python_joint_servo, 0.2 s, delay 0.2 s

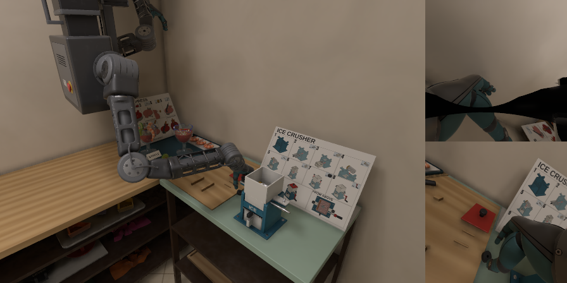R joints -17 26 24 99 46 -59 -21, 414 -486 918, -2 7 -100, 100 3 -2, 23, tips 15 20 125, 15 73 125, 6 43 74, -10 41 66. L joints 103 -20 53 87 -64 -115 -54, 532 393 1544, 0 0 -100, -100 0 0, 96, tips 15 12 123, 21 -106 124, 4 -106 125, -13 -107 122. Torso joints 616. Base. Camera -262 -1113 1551, 57 70 -42, 77 -63 0
right.servo_j([-0.304, 0.452, 0.415, 1.730, 0.811, -1.031, -0.368])
right.gripper.move(0.023)
right.move_thumb(0.015, 0.020, 0.125)
right.move_index(0.015, 0.073, 0.125)
right.move_middle(0.006, 0.043, 0.074)
right.move_ring(-0.010, 0.041, 0.066)
left.servo_j([1.806, -0.344, 0.923, 1.520, -1.115, -2.011, -0.944])
left.gripper.move(0.096)
left.move_thumb(0.015, 0.012, 0.123)
left.move_index(0.021, -0.106, 0.124)
left.move_middle(0.004, -0.106, 0.125)
left.move_ring(-0.013, -0.107, 0.122)
torso.move(0.616)
base.move(0.000, 0.000, 0.000)

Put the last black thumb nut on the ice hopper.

right.servo_j([-0.283, 0.435, 0.381, 1.634, 0.817, -0.961, -0.422])
right.move_index(0.015, 0.074, 0.125)
right.move_ring(-0.010, 0.040, 0.065)
